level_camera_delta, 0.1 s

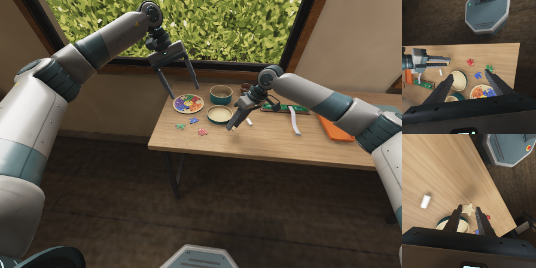R 144 519 518, -35 94 4, -76 -26 -59, 41. L -67 366 565, 37 91 -18, -93 36 -10, 97. Camera 571, 0 74 67, 100 0 0

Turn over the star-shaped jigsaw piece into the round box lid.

R496481502503500523490 L525511494488491480494
